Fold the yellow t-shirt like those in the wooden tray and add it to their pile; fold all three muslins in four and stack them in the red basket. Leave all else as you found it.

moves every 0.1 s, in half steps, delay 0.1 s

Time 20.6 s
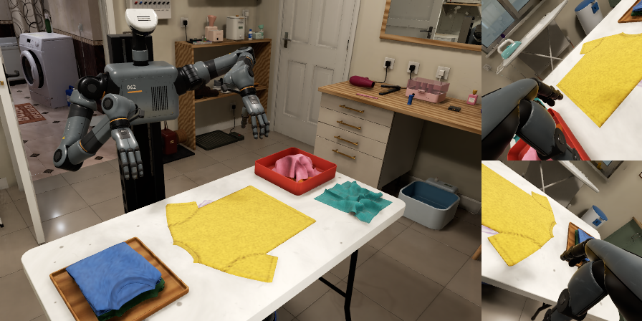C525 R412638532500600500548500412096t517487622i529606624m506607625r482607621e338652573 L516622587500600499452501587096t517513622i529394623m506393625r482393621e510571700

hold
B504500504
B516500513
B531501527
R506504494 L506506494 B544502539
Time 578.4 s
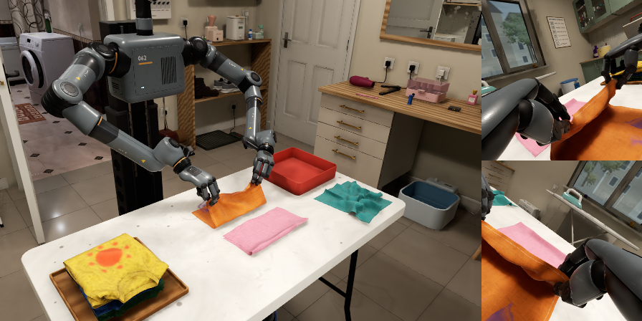C525 R482656510531595494576471442000t518542622i524557624m506554623r486543556e372573511 L519657546469577444480552583000t517456621i524443625m506447623r486457556e516595671

R490516514492504494500 L490514514494514488500
R488518514492504494500 L488516514496514488500
R490514514494502492500 L488514514496512488500
R488516514494502492500 L488514514494512488500
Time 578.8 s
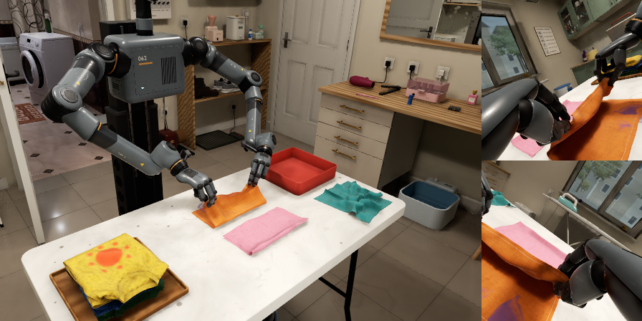C525 R479660513535593488574465442000t518542622i524557624m506554623r486543556e370578513 L516660549471578444494556582000t517456621i524444625m506447623r486457556e516595671

R488516514492504494500 L488514514494514486500
R490516512492504494500 L488516512496514486500
R492514510494502492500 L490514510496512488500
R492514510496502494500 L490514510498510490500
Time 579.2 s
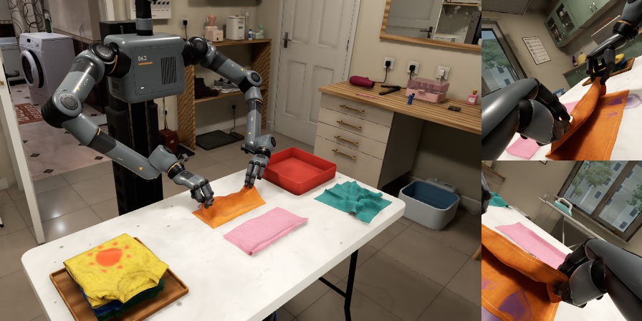C525 R477663515539590482570458442000t518542622i524557624m506554623r486543556e369583514 L514663551474579444507559580000t517456621i524444625m506447623r486457556e516595671

R492514510496502494500 L492512508498510492500
R492514508496500494500 L494512508500508494500
R492514508496500494500 L492512508500508496500
R494512508496500496500e502510504 L494512508500508496500
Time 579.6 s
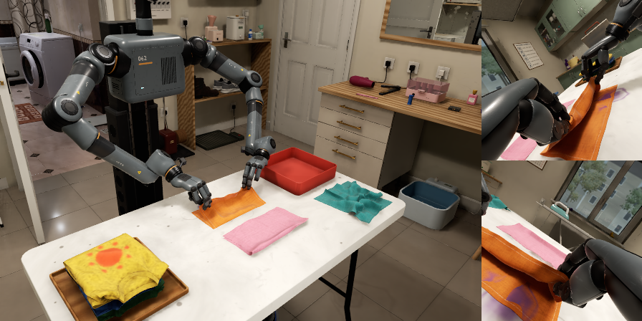C525 R476666517543588479568453443000t518542622i524557624m506554623r486543556e368587516 L512666553475580445516560579000t517456621i524444625m506447623r486457556e516595670

R494512508496500496500e504510504 L494510506500508494500
R494512506496500494500e502510504 L494510506500508494500
R494512506496502494500 L494512506500508494500
R494512506496502496500 L494512506500508494500
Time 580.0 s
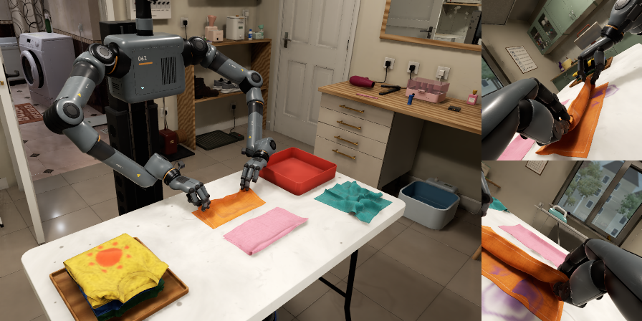C525 R474668518547585476566449445000t518542622i524557624m506554623r486543556e368589517 L511668555475581446523559578000t517456621i524444624m506446623r486457556e517594669

R496510506496500496500 L496508504500508494500
R498506502
L498502500
hold
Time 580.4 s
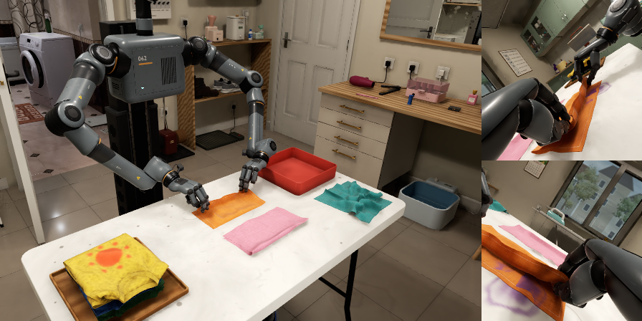C525 R474670519549584474564446446000t518542622i524557624m506554623r486543556e368591518 L510670555475581447528558576000t517455621i524444624m506446623r486457556e517594668

hold
hold
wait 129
R500502500 L500502502
R500504500 L500504502
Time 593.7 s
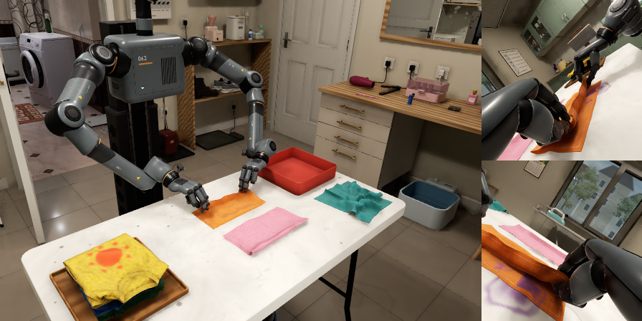C525 R474670519549584475564446445000t518542622i524557624m506554623r486543556e368591518 L510670555475581448528558576000t517455621i524444624m506446623r486457556e517594668

R500506500
L500502500
Rt501510497i499493498m500496498r500499502 L498502500502500500500t501493497i499507497m500503498r500501502
R500500502502500502500t500500499i500499500m500501500r500499505 L498500502t500503501i500501499m500498500r500501505
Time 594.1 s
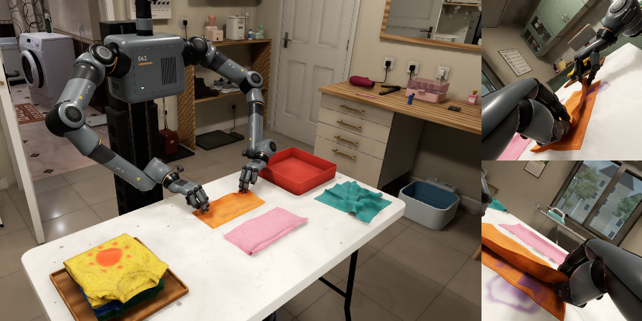C525 R474671519549584475564446445000t518542622i524557624m506554623r486543556e368592518 L510671556475581448528558577000t517456621i524444624m506446623r486457556e517595668

R500498502t499494501i500502500m500504501r500498509 L498498502502500498500t500509502i500498500m500495501r500502509
R500496500502500502500t499492501i500503500m500505501r500499508 L500498502502500498500t500511502i500497500m500495501r500501508
R498498502502500504500t499491502i500505501m500506501 L500498502504500498500t500511502i500495501m500494501
R496498502502500504500t500494501 L500498504t500505501i500497500m500497500r500500502
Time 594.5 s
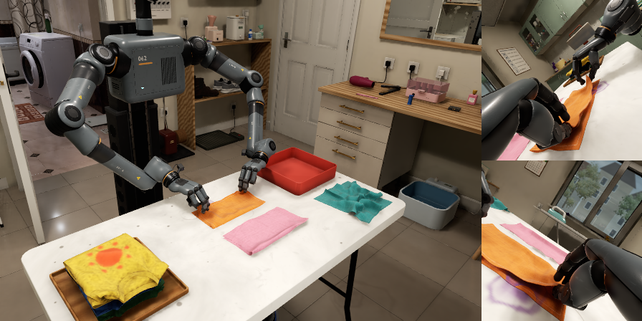C525 R474671519547585476565448445007t517536623i525559624m506559624r487541565e368591518 L510671556476583449529556578006t517464623i525441624m506441624r487459565e517594668

R496498502502500504500t500496500i500503500m500504500r500500501 L500498504502500500500t500504500i500496500m500496500
R498498504t500498500m500502500 L498498504502500500500i500498500m500498500
R498498506502500502500t500497500i500503500m500503500 L498498504t500504500i500496500m500496500
R496498504504500504500 L500500506504500498500
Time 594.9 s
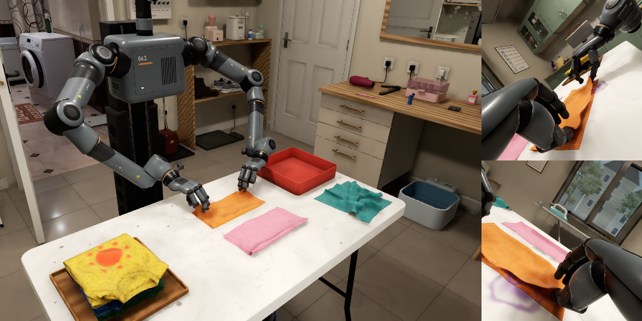C525 R473671520545586477566450444016t517531623i525563624m506563625r487541566e368590518 L510670557476584451529555579015t517469623i525437625m506437624r487459566e518593669

R494498504504498504500 L500500508506500498500t500502500
R494498508504498504500i500501500m500501500 L498498508506500496500i500499500
R492498510504500506500t500499500i500501500 L500496512506500496500
R490498510504500506500 L500496516508500496500
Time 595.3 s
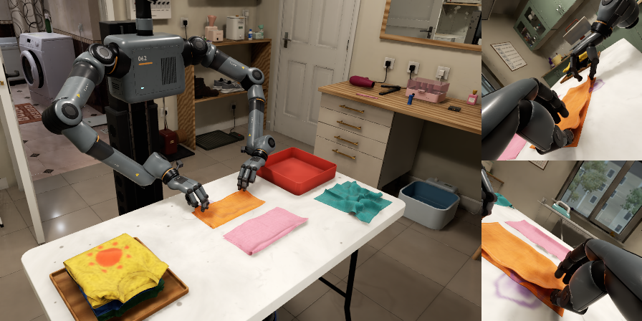C525 R472670522542588480568454443020t517529623i525565625m506565625r487541567e367589517 L510670559478586454530551581020t517472623i525435624m506435624r487459566e519591670

R488498514504500506500 L500498520508502496500
R486500514504498506500m500501500 L500500520508502496500t500501500i500499500m500499500
R486500514506498506500 L500500520508500496500
R486498514504500506500 L500498518506500496500
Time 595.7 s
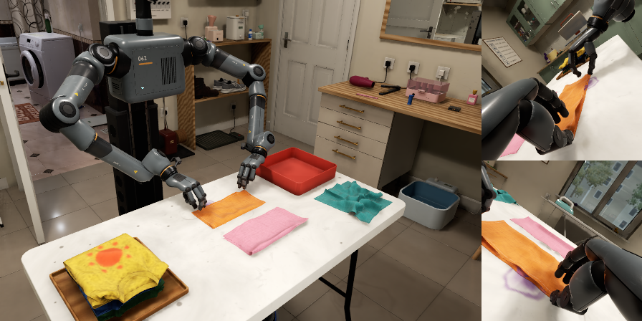C525 R469670524538591483571459442021t516528623i525565625m506566625r487541567e365588517 L510670563480589459532545583021t517472623i525434625m506434624r487459566e520587672

R488498516504500506500e500490496 L498496516506500496500
R488498514504498506500t500499500i500501500 L496496514508500496500t500501500i500499500m500499500
R490490510504492508500 L496492508512504494500
R488484510504486510500t500498500i500502500m500501500 L496484506514508492500t500501500i500499500m500499500
